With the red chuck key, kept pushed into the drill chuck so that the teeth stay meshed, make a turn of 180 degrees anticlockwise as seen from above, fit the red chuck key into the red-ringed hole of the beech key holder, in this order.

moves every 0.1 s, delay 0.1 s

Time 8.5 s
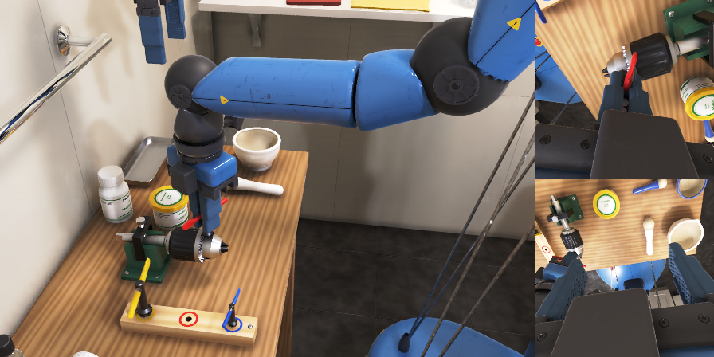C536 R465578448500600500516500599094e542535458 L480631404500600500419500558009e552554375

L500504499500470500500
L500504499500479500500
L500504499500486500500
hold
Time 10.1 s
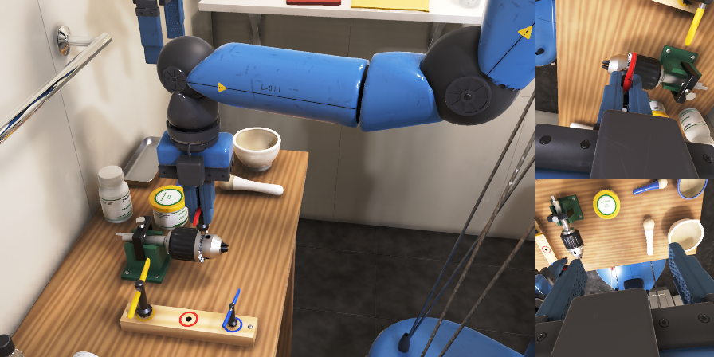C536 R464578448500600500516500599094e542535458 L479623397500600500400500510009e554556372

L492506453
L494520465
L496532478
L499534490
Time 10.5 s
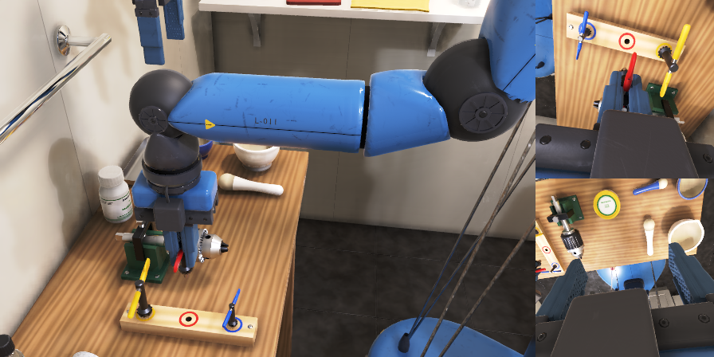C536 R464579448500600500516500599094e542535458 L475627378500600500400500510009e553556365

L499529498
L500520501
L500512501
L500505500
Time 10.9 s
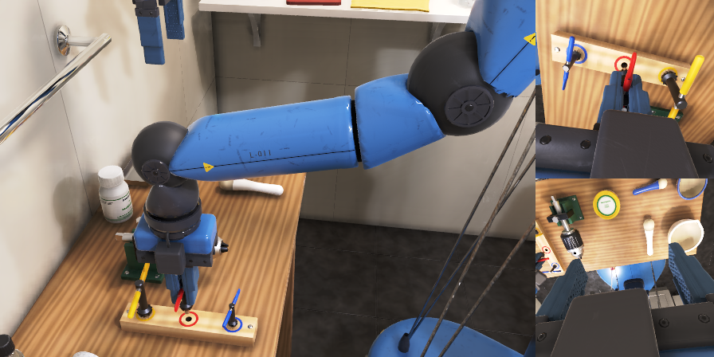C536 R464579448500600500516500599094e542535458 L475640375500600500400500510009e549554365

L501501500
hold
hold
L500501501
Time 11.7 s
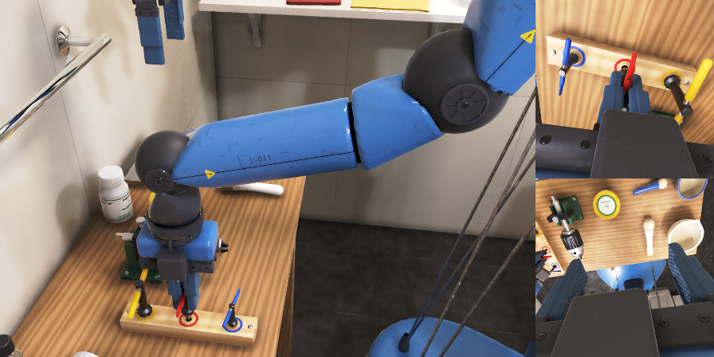C536 R464579448500600500516500599094e542535458 L475643375500600500400500510009e549554365

L500505500
L500506500
L500506500
hold
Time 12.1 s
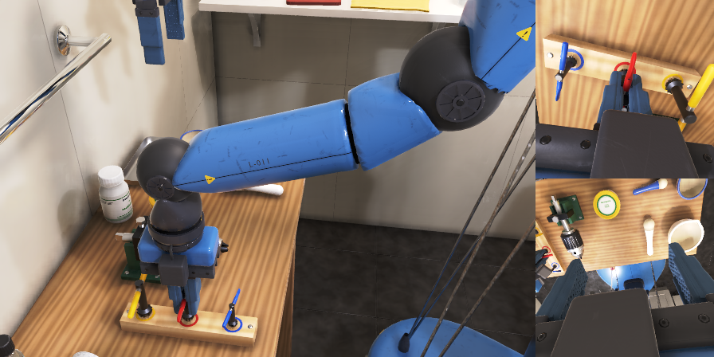C536 R464579448500600500516500599094e542535458 L475645375500600500400500510009e547553365

hold
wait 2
L501502500500500500521
hold
hold
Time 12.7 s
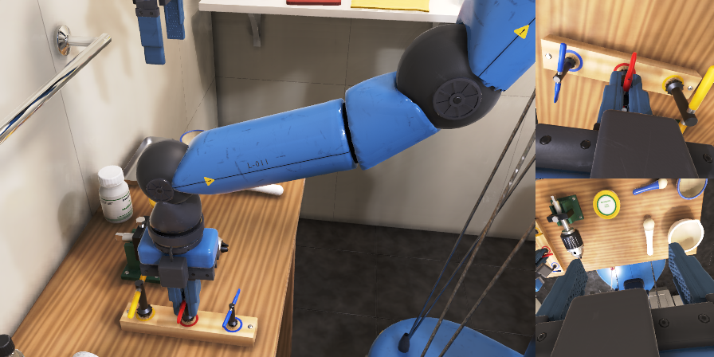C536 R464579448500600500516500599094e542535458 L475645375500600500400500510009e547553366

hold
hold
hold
L500494500
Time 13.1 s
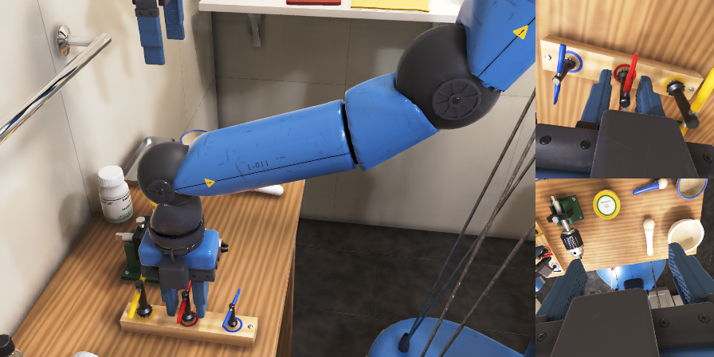C536 R464579448500600500516500599094e542535458 L475646375500600500400500510030e547553366

L501484500
L500469500
L500454500
L500451500
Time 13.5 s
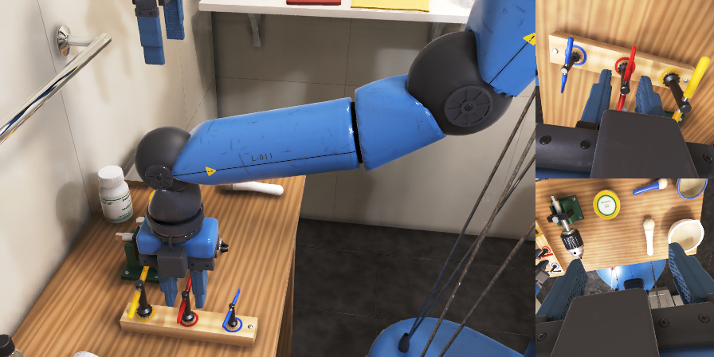C536 R464579448500600500516500599094e542535458 L475639375500600500400500510030e550555365

L501459500
L501474500
L500490500
hold
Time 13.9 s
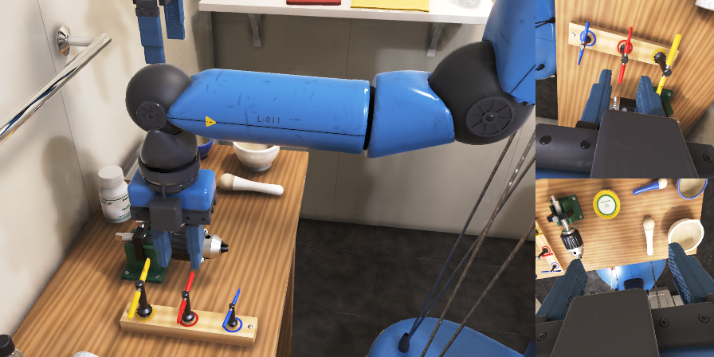C536 R464579448500600500516500599094e542535458 L475621375499600500401499510030e554557364

L500500500
hold
hold
hold
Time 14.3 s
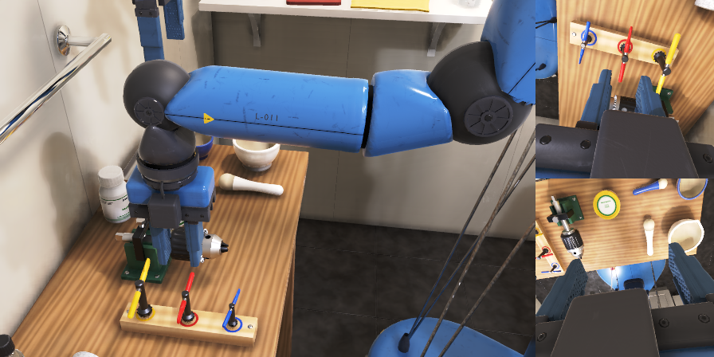C536 R464579448500600500516500599094e542535458 L475621375500600500400500510030e554556364

hold
hold
hold
hold
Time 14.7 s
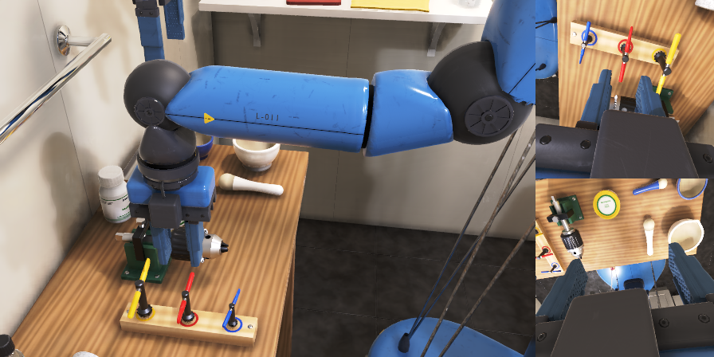C536 R464579448500600500516500599094e542535458 L475621375500600500400500510030e554556364

hold
hold
hold
hold
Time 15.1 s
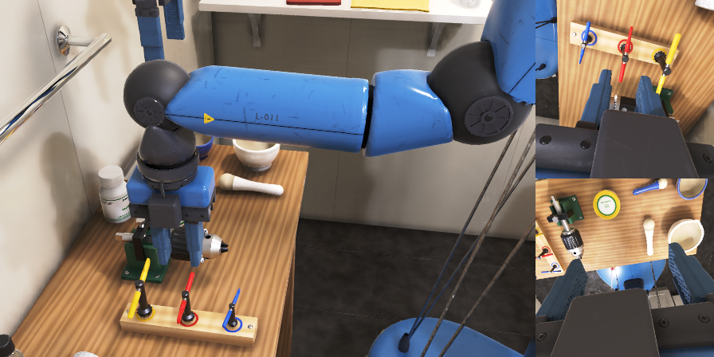C536 R464579448500600500516500599094e542535458 L475621375500600500400500510030e554556364

done
